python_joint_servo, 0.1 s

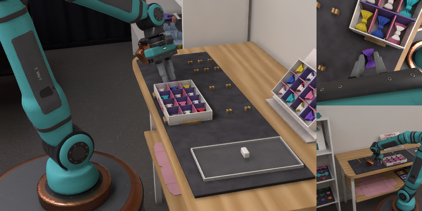R joints -51 -17 136 -25 62 -84, 365 244 33, 31 -21 -93, -55 -84 0, 25. Camera 676 -1183 658, -22 87 -45, 97 22 -5
arm.servo_j([-0.889, -0.300, 2.365, -0.436, 1.079, -1.467])
arm.gripper.move(0.025)

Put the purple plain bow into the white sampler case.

arm.gripper.move(0.022)
